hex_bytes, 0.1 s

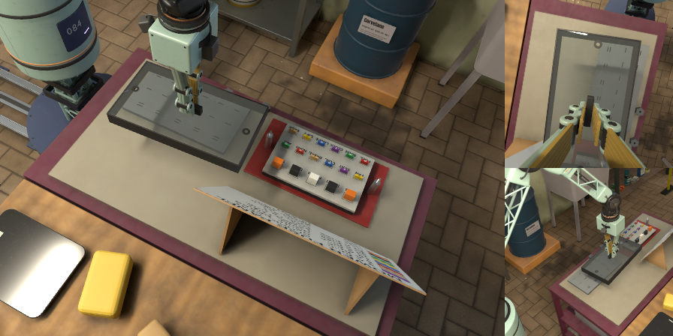R -81 764 593, -1 100 -1, 38 1 93, 13. Base. Camera 1800, 7 87 49, 100 -8 0

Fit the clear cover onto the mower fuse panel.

6FA84E80A7F17EF828FFF800800800
